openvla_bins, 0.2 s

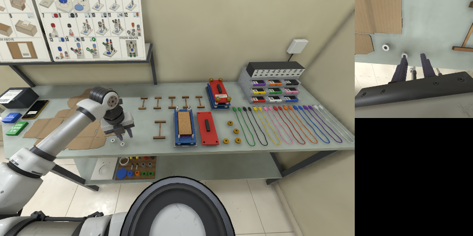R -231 81 593, 1 65 76, 94 -27 22, 32. Base. Head 0 50. Camera 569, 0 -64 -77

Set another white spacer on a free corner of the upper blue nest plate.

115 137 127 127 127 127 74 128 128 128 128 128
